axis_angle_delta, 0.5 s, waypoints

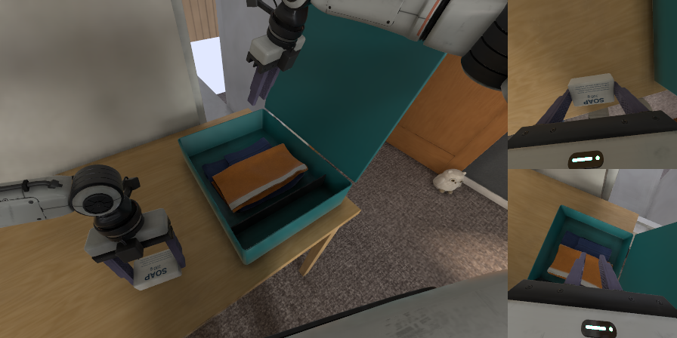R 650 -160 1040, 32 20 -93, 52 -85 0, 32. L 337 159 823, -17 -1 -99, 10 -99 0, 94. Base. Head -14 49. Camera 146 -20 1333, 64 -16 -75, -25 -97 0

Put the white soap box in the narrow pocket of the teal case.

right position: 0.0 0.0 0.0
left position: 0.6 -7.8 7.9; rotation: -0.04 0.03 1.00 8.1; gripper: 8.4
base: 0.0 0.0 0.0
head: 0.1 0.0
